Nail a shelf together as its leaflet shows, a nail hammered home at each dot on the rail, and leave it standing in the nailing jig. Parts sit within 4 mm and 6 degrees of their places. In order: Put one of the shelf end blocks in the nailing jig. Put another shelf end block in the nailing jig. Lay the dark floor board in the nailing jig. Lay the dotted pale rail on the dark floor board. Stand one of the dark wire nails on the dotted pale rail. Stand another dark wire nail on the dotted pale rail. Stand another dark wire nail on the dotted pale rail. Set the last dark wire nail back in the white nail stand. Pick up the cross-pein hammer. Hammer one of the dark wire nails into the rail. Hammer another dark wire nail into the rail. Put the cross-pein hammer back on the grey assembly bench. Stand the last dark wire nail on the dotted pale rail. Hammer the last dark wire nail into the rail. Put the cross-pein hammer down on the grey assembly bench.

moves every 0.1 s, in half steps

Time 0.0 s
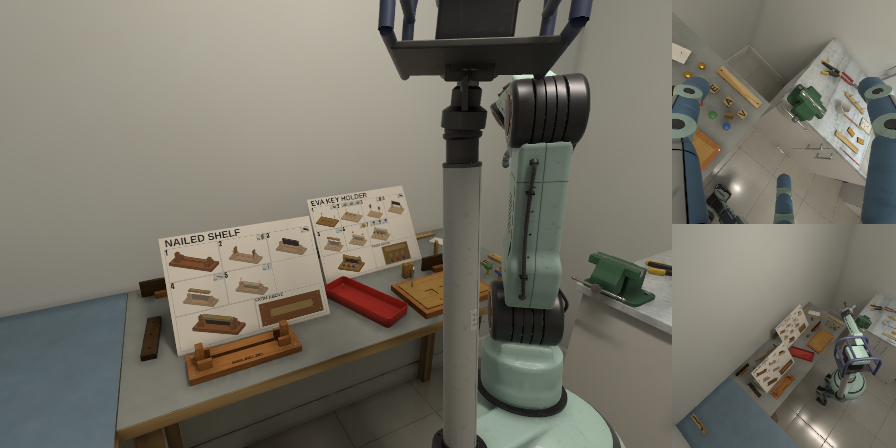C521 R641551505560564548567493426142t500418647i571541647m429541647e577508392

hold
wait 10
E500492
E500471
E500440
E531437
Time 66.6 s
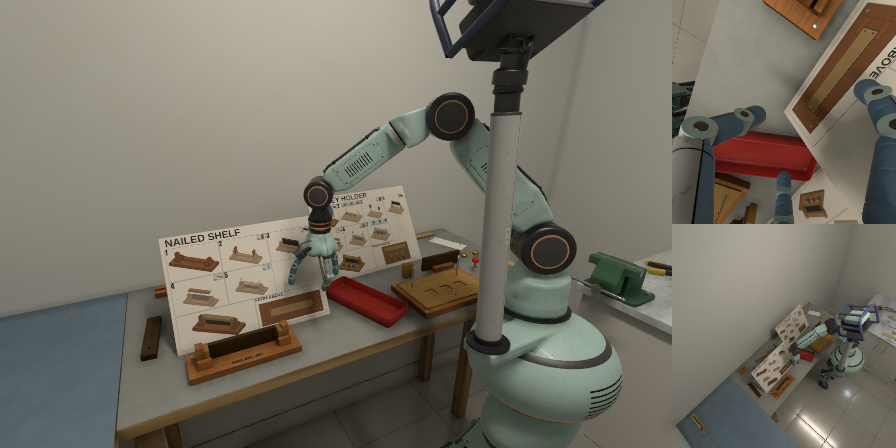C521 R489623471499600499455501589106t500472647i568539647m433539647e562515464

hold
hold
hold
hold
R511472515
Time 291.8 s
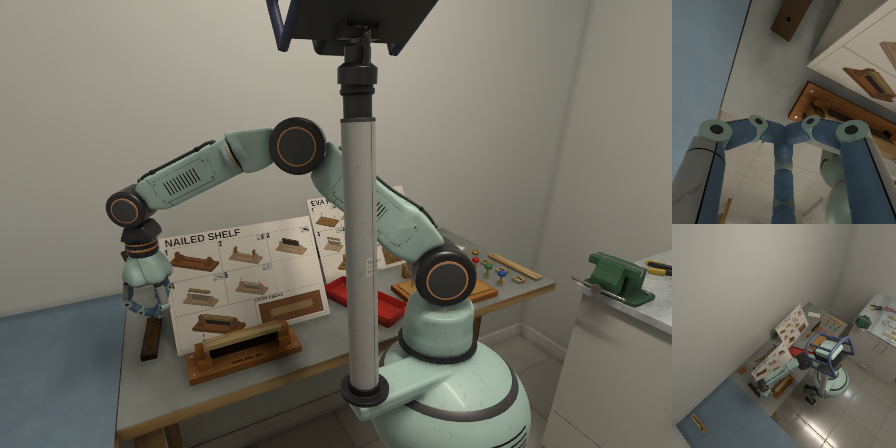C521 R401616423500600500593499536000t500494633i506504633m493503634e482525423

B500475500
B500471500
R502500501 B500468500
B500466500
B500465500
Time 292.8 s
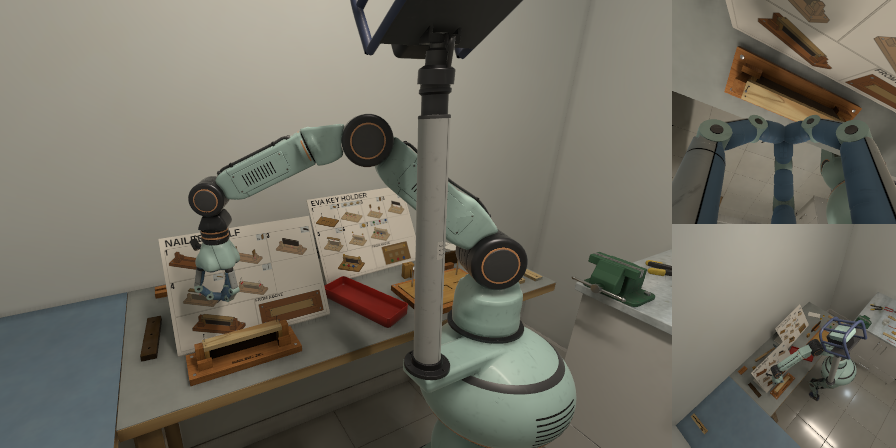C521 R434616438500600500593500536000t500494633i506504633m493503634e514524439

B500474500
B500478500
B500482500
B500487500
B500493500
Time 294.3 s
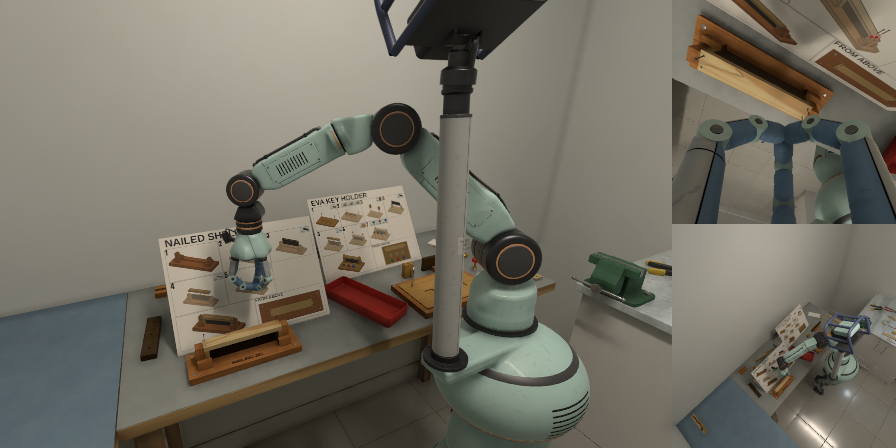C521 R452614447501600493590502543000t500494633i506504633m493503634e530519447

R600474557475478498500
R604476558474478500500
R604476558475480503500i496497497m505498496
R604478563474484506500t500504497i495496496
R605480565474488511500m506497495
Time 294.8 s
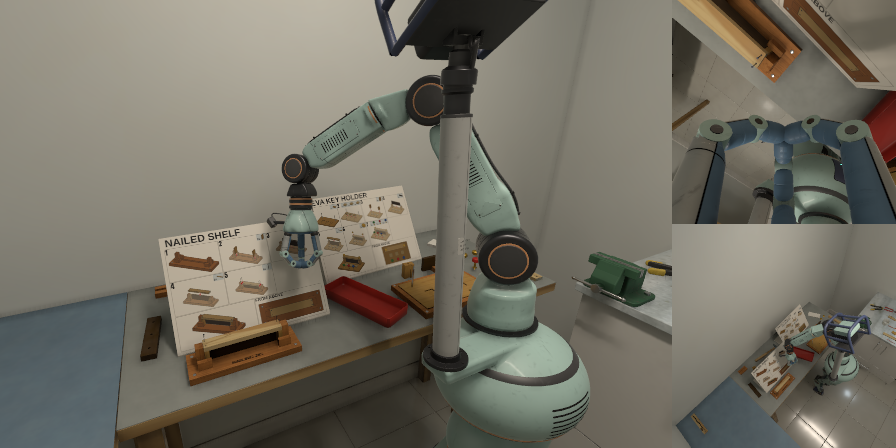C521 R480607463499595469581519556000t500494633i506504633m493503634e551506458

R603484569477494514500
R601486570480498518500
R602488573484502522500
R602490573487506527500
R599494574492510529500
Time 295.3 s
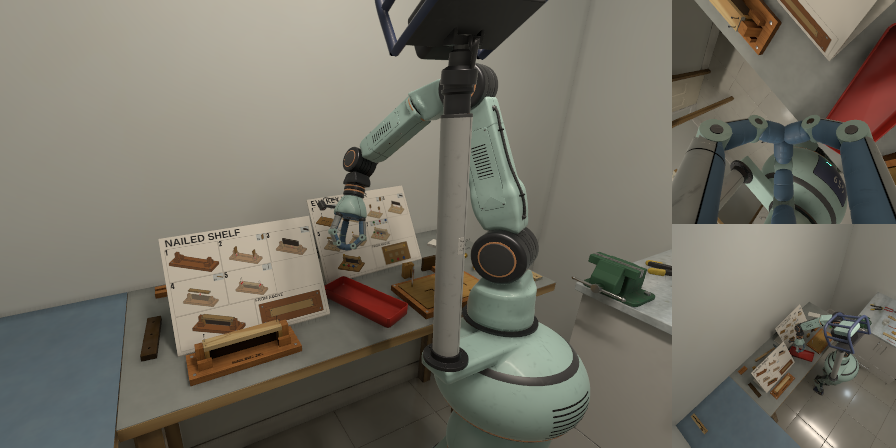C521 R508604482478586455575545549000t500494633i506504633m494503633e572499463

R596496577497514529500
R595498579502516531500
R594502580506518533500
R592504582511520531500
R591508583517520531500
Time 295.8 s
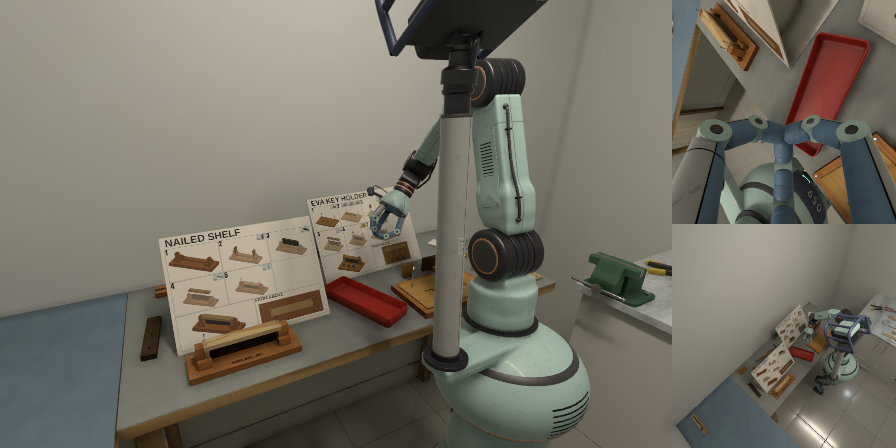C521 R533603504445576465565565540000t500494633i506504633m494503633e585497464

R586510584523520529500
R587512588526520526500
R583514587530518521500
R582516590535516519500
R579518591539514516500
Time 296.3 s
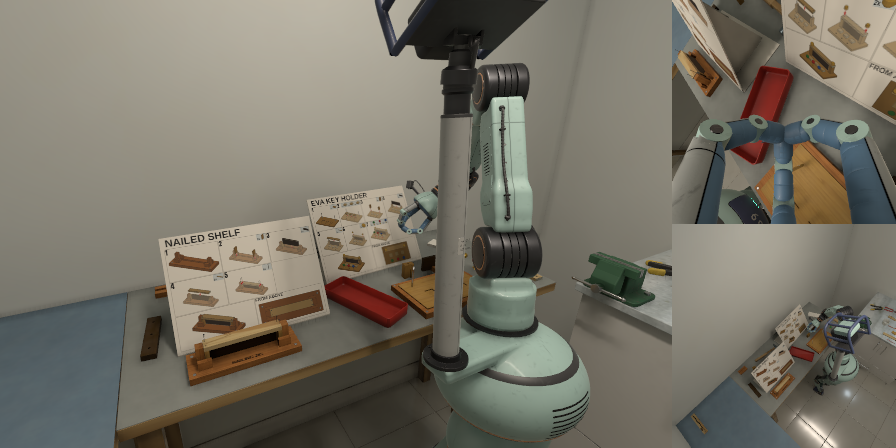C521 R555606528425566496556567548000t500494633i506504633m494503633e593499472

R576522592542512513500
R572524593544508510500
R570526596545506506500
R568528598547506502500
R566528597546506498500
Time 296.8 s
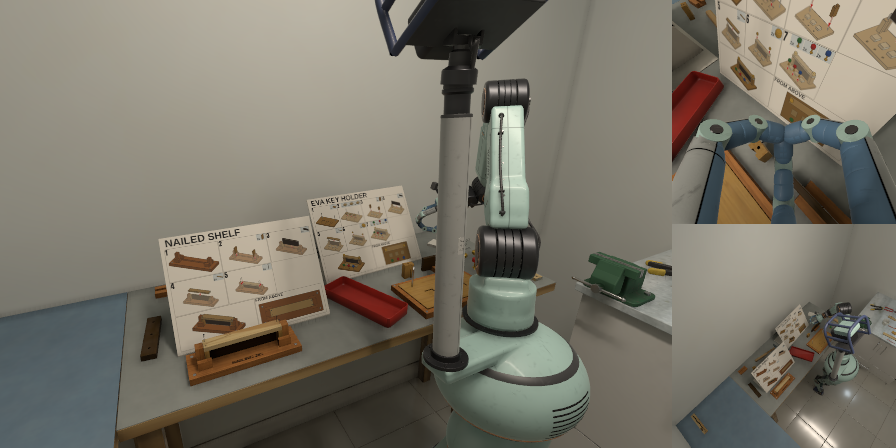C521 R575612554421555527556547569000t500494633i506504633m494503633e604507487

R564530600548504494500
R560532601550502490500
R557536602551500487500
R555538601552500485500
R553538602553500483500
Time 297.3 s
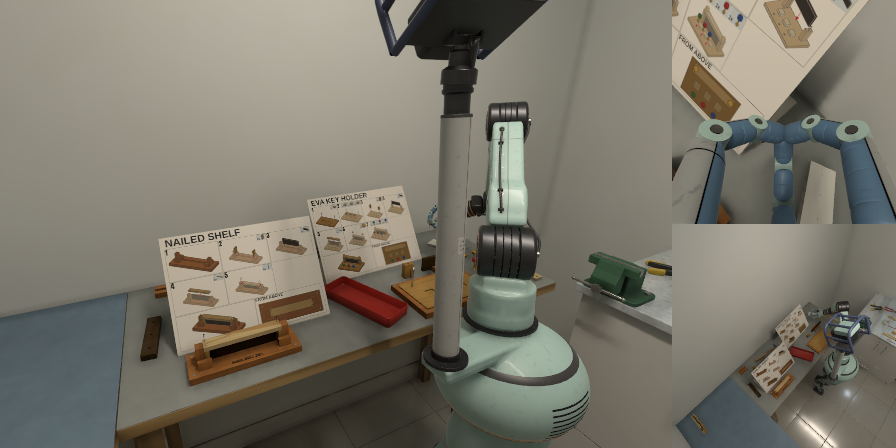C521 R592620582426545551559505581000t500494633i506504633m494503633e614521502

R552540604552502480500
R550540603550502478500
R546544602549502477500
R536552586542500478500
R525560565532500485500
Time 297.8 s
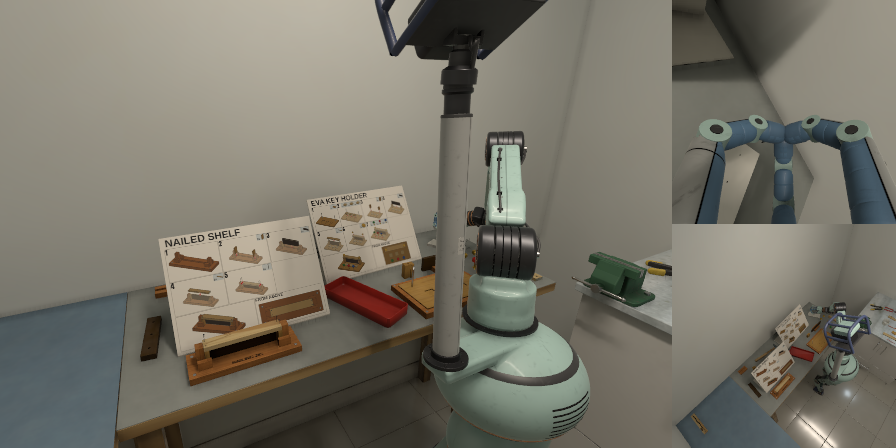C521 R605632607434533567555460574000t500494633i506504633m494503633e622541516

R511562537518502492500
R501558513
R495546502503500499500m505497496
R496534500t500503498i497497498m504498497
R497520501
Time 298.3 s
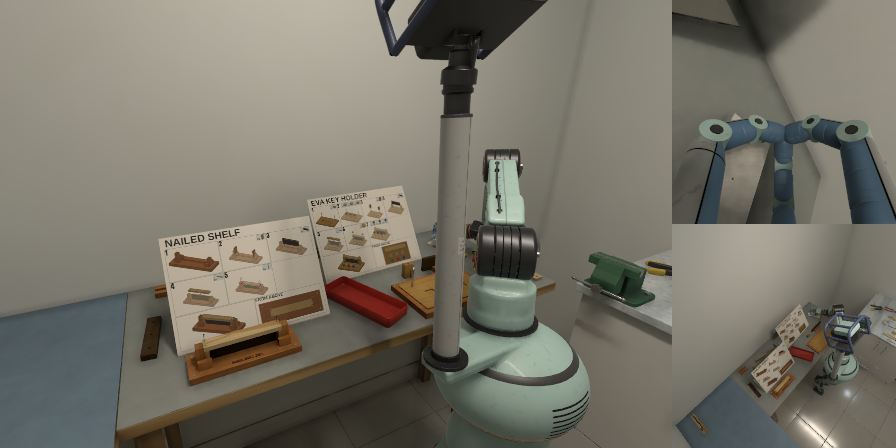C521 R606644610435530569554455571000t500494633i506504633m493503633e624554521

hold
hold
hold
R497506497502498496500
R495512496505498493500
R495516496506498492500
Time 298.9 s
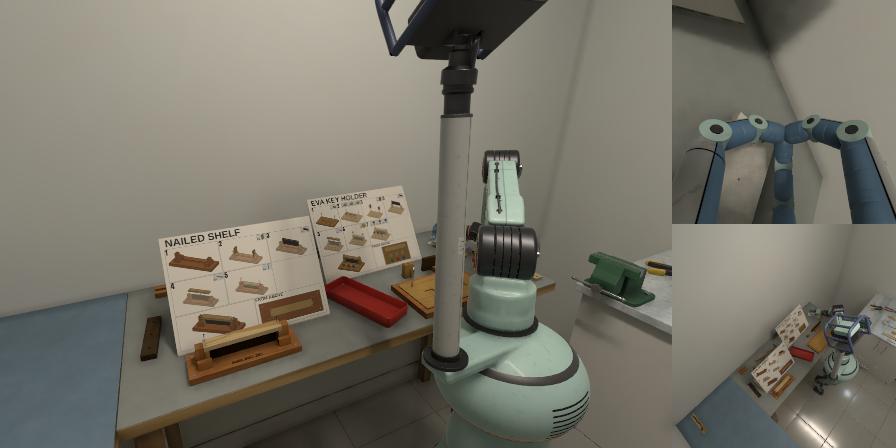C521 R606646610435531569553452570000t500494633i506504633m493503634e624555522

R497514497506496492500
R499508497
hold
hold
R499500502
R498502506
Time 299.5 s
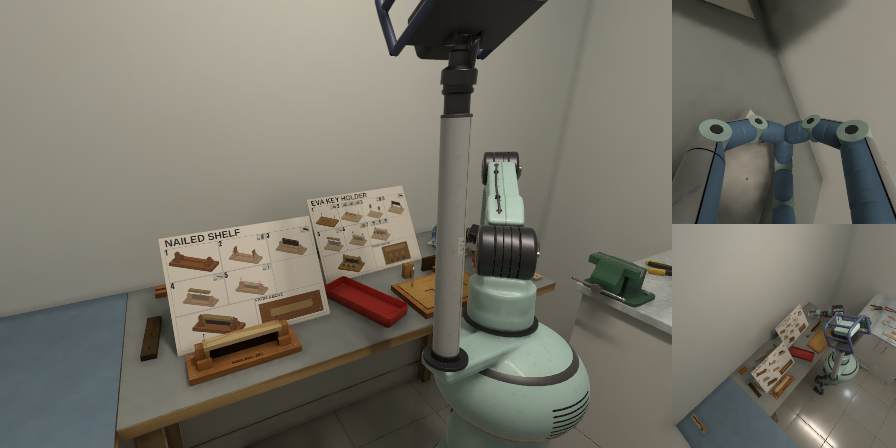C521 R605648610435531569550449570000t500494633i506504633m493503634e624557522

R500506506
R500506504
hold
hold
R500504500
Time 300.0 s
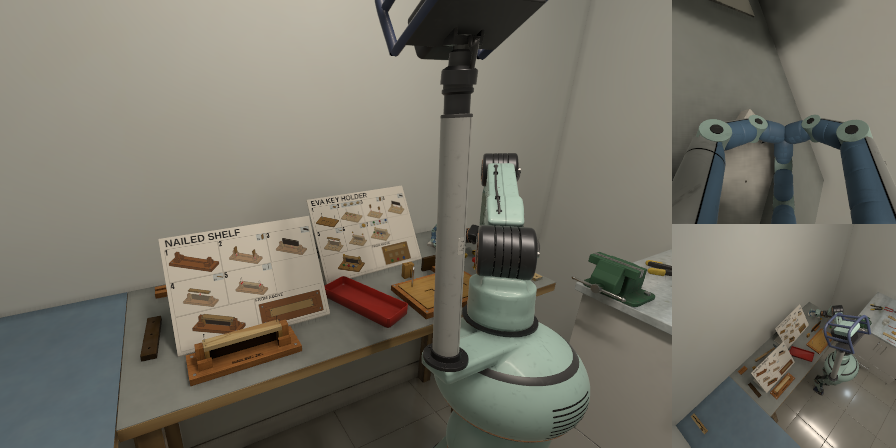C521 R605649611435531569550449570000t500494633i506504633m493503634e624558523

R503504499
R503504499
Ri496497497
Rm505498497
Rm505497496
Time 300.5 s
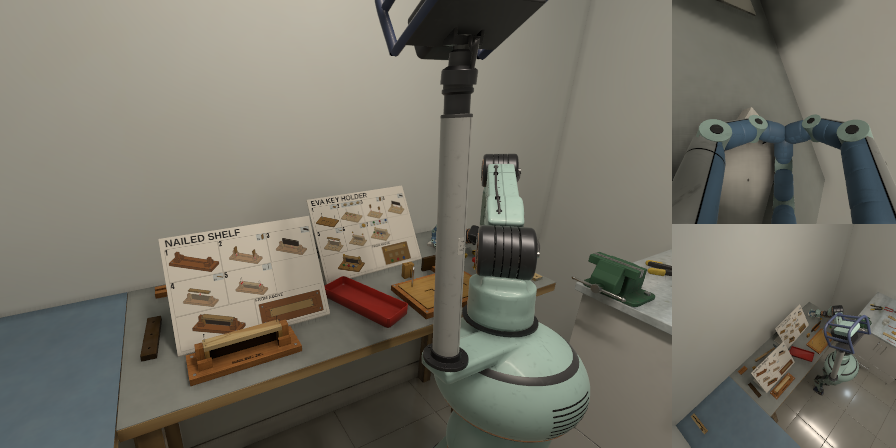C521 R605649610435531569550449570000t500494633i506504633m493503634e624558523

Rt500504497i495496496m506497495
R499500502i494496496
R497498503
R496498505i495496497m505497496
R496500505502500501500t500503498m505498497
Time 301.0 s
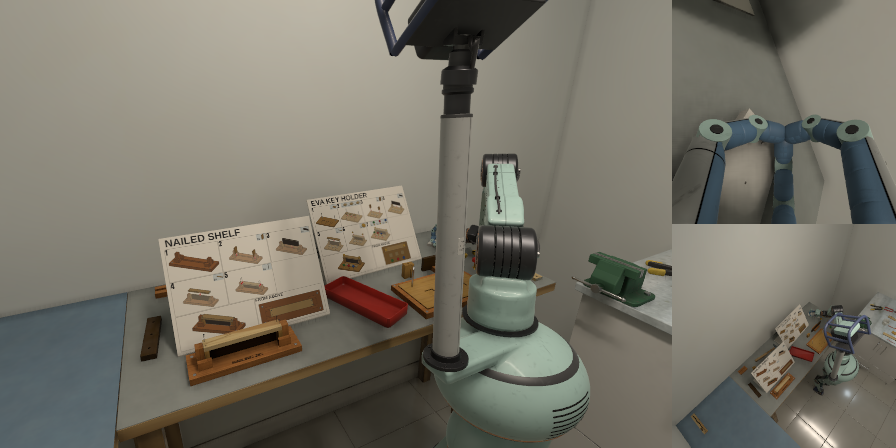C521 R605649611435531569550449570000t500494633i506504633m494503634e624558523

hold
Ri496497497
hold
hold
Rm505498496
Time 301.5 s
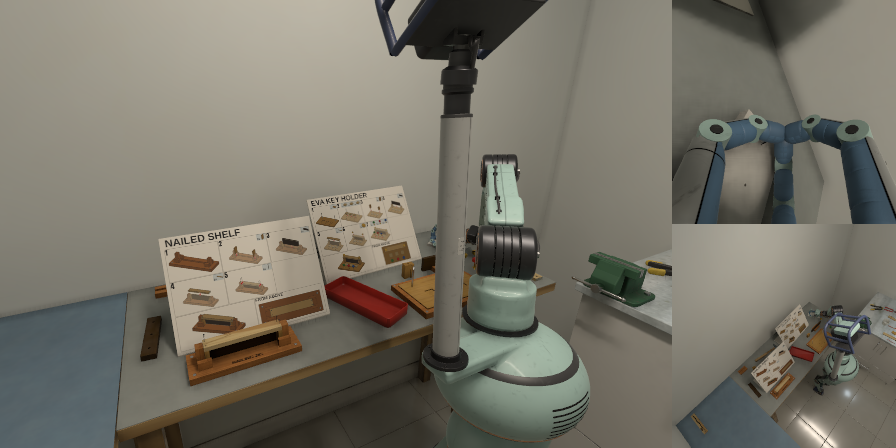C521 R605649611435531569550448570000t500493633i506504633m494503634e623559523

R502502501t500504497
hold
R500502500m505497496
Ri495496497
hold
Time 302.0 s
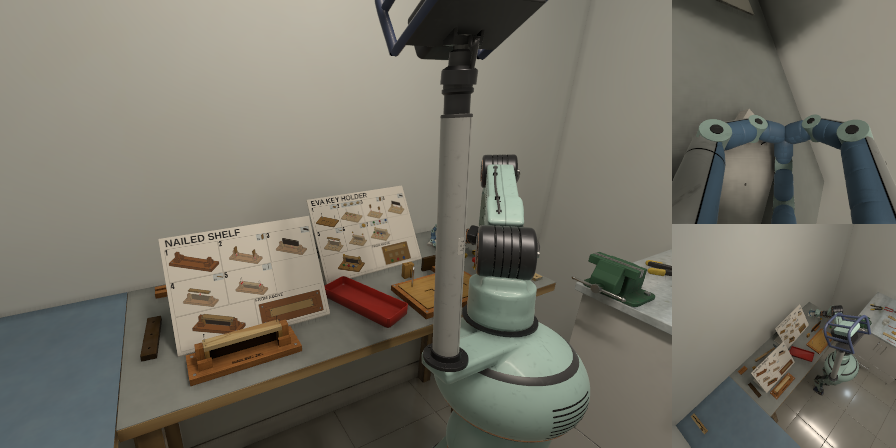C521 R605649611435531569550448570000t500494633i506504633m494503634e624559523

Ri495496496m506497495
R500502500
R500504500
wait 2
R500502500
hold
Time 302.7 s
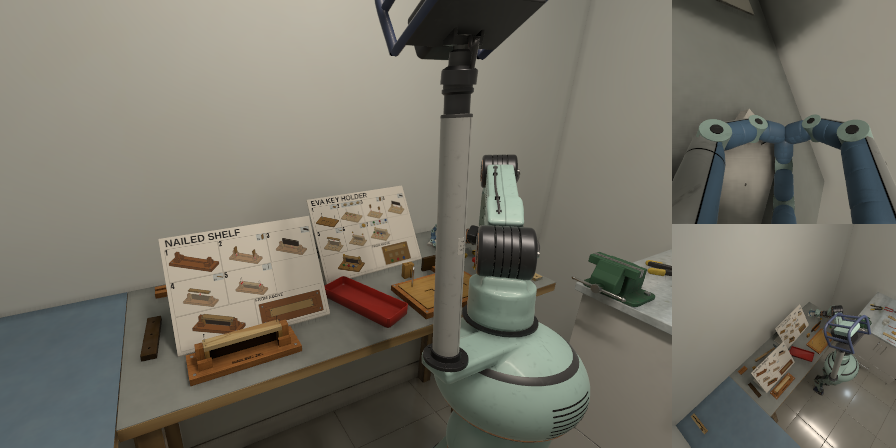C521 R605649611435531569550448570000t500494633i506504633m494503633e624559523

hold
R503502499
hold
R503502497
hold
hold
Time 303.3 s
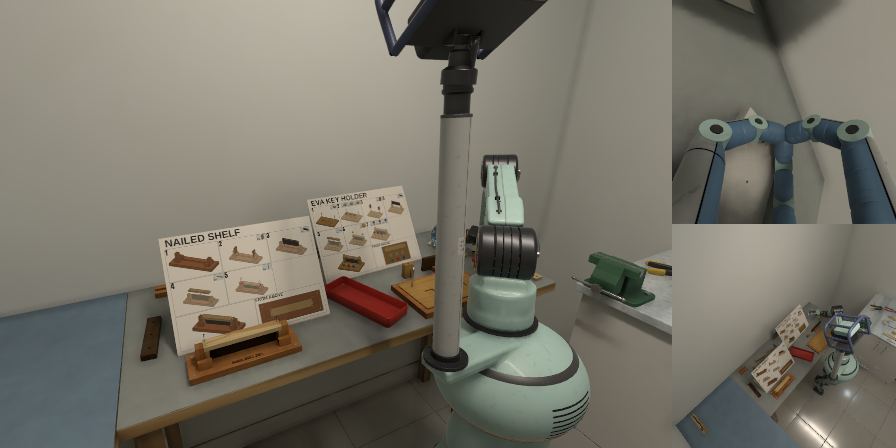C521 R605649611435531569550449570000t500494633i506504633m494503633e624559523

hold
hold
R501500498
R502500496
R503500497
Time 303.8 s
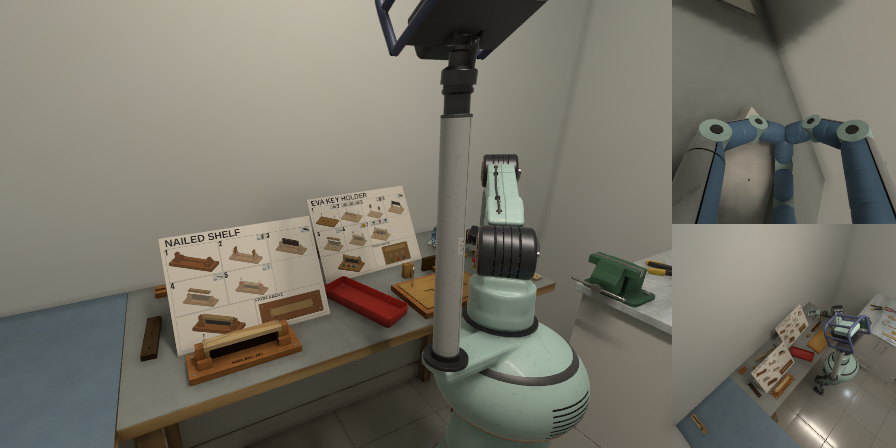C521 R605649610435531569550449570000t500494633i506504633m494503633e624558523

R503500497t500503498i496497498m504498497
R503502497
hold
hold
R500500500t500504497i496496497m505497496
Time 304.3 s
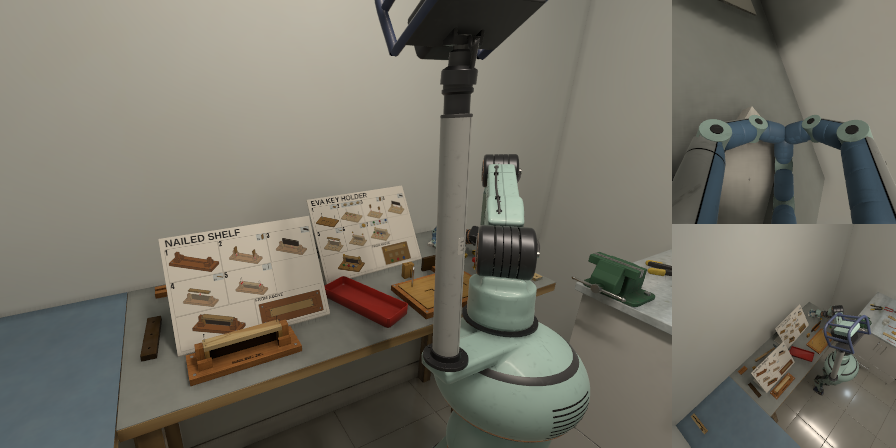C521 R606649610435531569550449570000t500494633i506504633m494503633e624558523

Ri495496497m506497496
R501500498m505497496
R503500499t500503498i496497498m504498497
R503500499
R503500497
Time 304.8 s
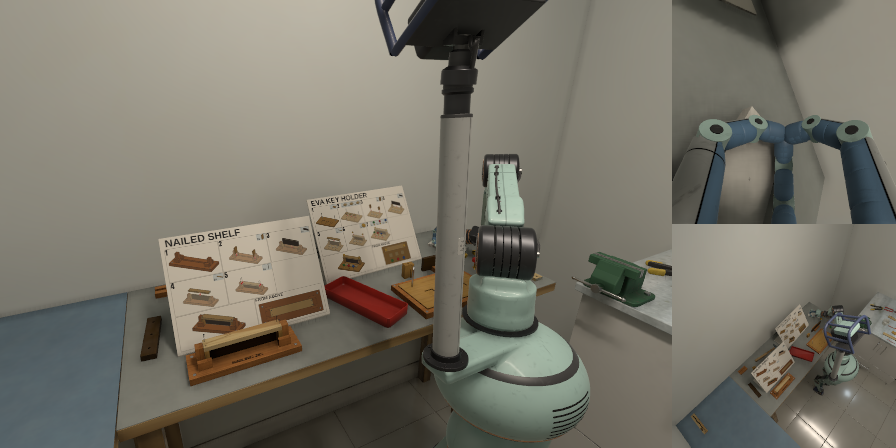C521 R606649610435531569550448570000t500494633i505504633m494503634e624558523

hold
hold
hold
R500496500t500502498i497497498m503498497
R500492500t500498499i502500499m499501498
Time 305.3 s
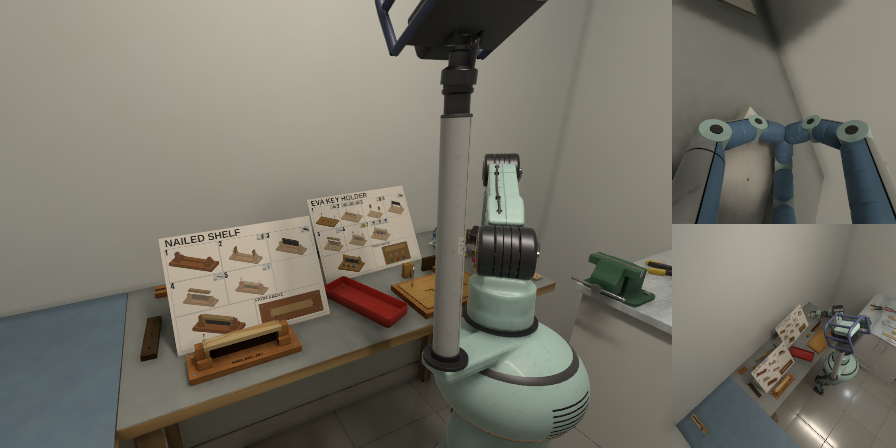C521 R606649609435531569550448570000t500493633i505504633m494503633e625558522

Rt500493500i506502500m494504499
Rt500492500i508503500m493505500
hold
Rt500497500m497502500
hold
hold
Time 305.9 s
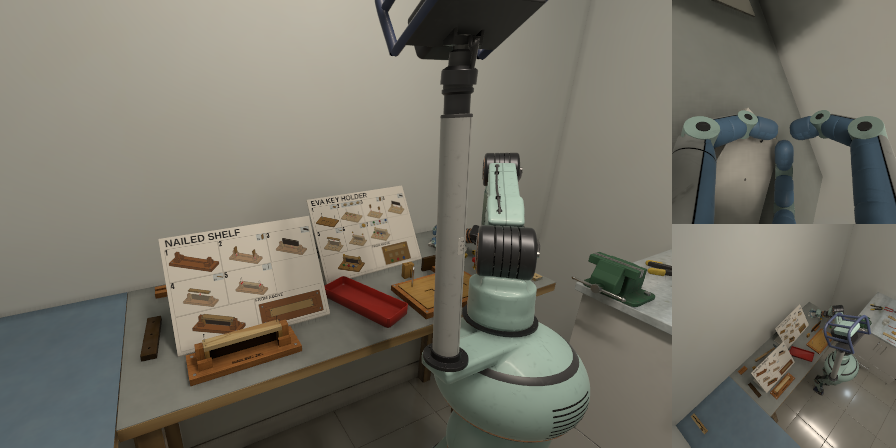C521 R606648609435531569550448570014t500485633i513507632m487508632e625557522

hold
R500492500
R501486498
R501484498
R503482499
R503482499
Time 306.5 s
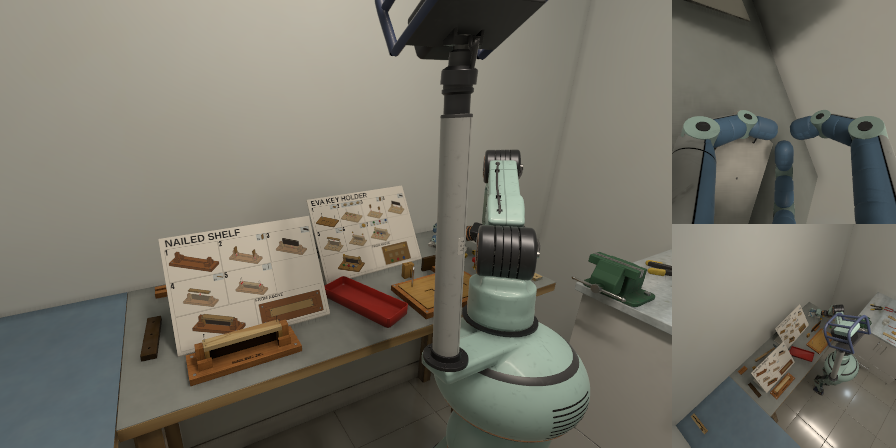C521 R607645609435531569550448570015t500485633i513507632m487508632e624554521

R501486498
R500492500
R500496500
hold
hold
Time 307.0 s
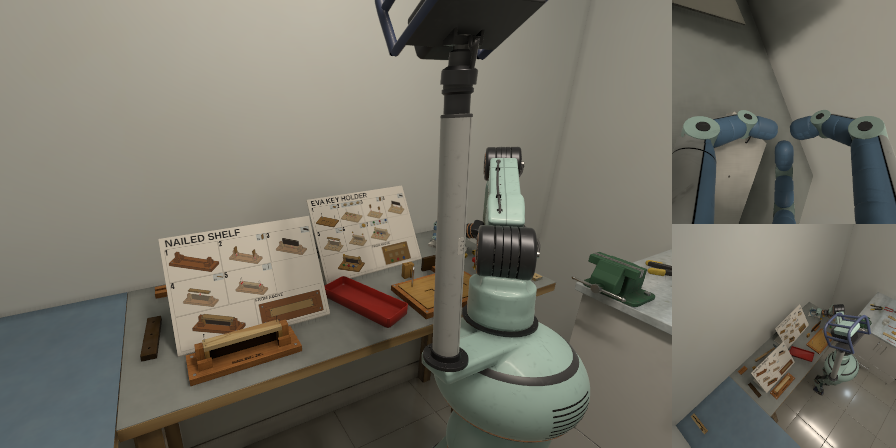C521 R607643609435531569550448570015t500485633i513507632m487508632e624553521

R499488502485502489500
R497476501469504476500
R493476501457506467500
R492484503449508461500
R491494507447510461500
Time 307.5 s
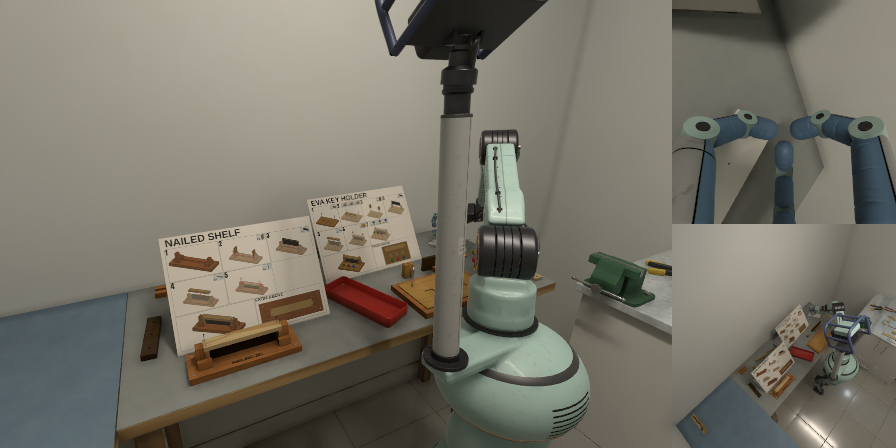C521 R606640609448563557543461582015t500485633i513507632m487508632e616538516

R491502511451510462500
R489506511453508463500
R489506511451508462500
R489508511449510461500
R491512511446510458500
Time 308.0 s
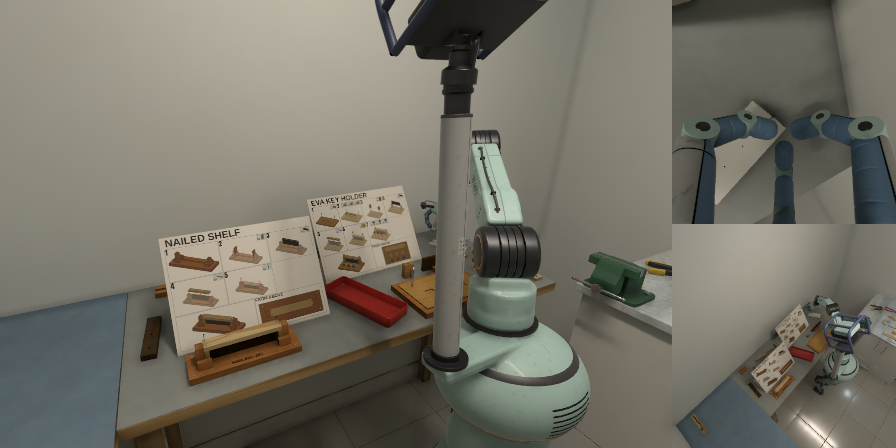C521 R604641611481595523541487590015t500485633i513507632m487508632e603542520

R495520507456510464500
R499530502471508475500
R501526498486504488500
hold
R500502500498500499500
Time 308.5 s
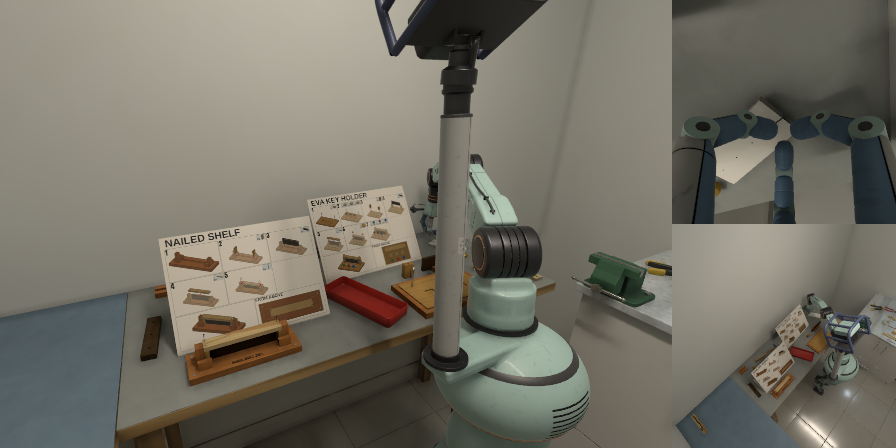C521 R604646611500600500544499590015t500485633i513507632m487508632e598560528

R500502500
hold
R500510500
R502524501
R502532501
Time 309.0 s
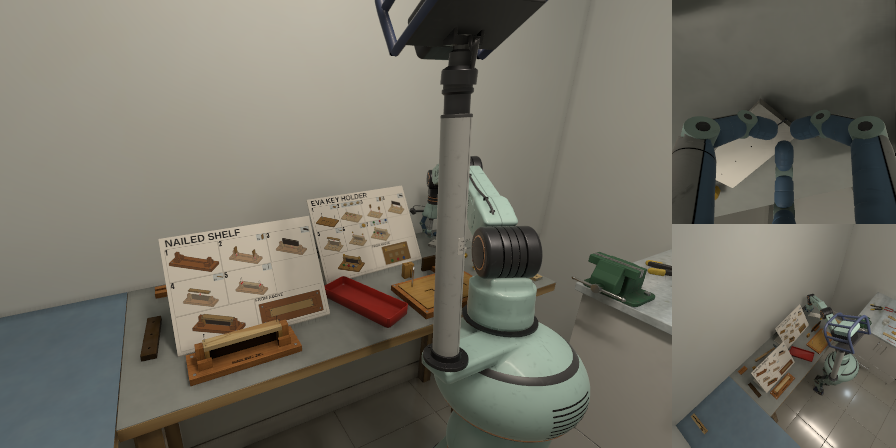C521 R604649611500600500544500590015t500485633i513507632m487508632e598562529

R502528501
R500522500
R500516500
R500510500
hold
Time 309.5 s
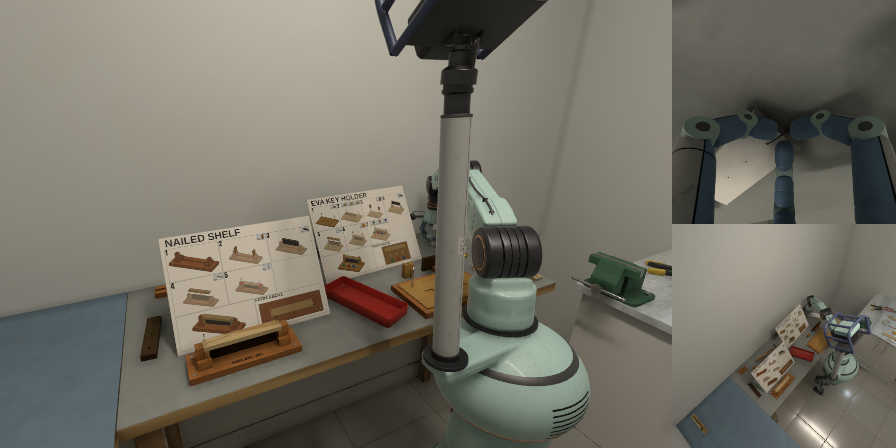C521 R605654612500600500544500590014t500485633i513507632m487508632e598565529

hold
R500504500
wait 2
Rt500505500i496498500m504498500
hold
Ri496498500
Rt500504501i496498500m503498501
